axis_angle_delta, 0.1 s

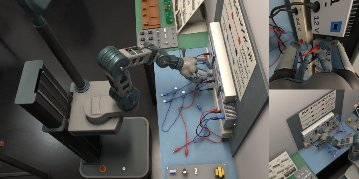R 619 141 193, 80 0 -60, 42 -72 55, 31, tips 0 -24 157, 32 0 160, 0 27 159, -24 0 157. Base. Camera 469 -579 1377, -15 48 -87, 99 3 -16

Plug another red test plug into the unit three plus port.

position: -0.4 -0.1 -0.3; rotation: -0.03 -1.00 0.08 5.7; gripper: 2.8; thumb: 0.0 0.0 0.0; index: -0.2 0.0 0.0; middle: 0.0 -0.3 -0.1; ring: 0.0 0.0 0.0
base: 0.0 0.0 0.0
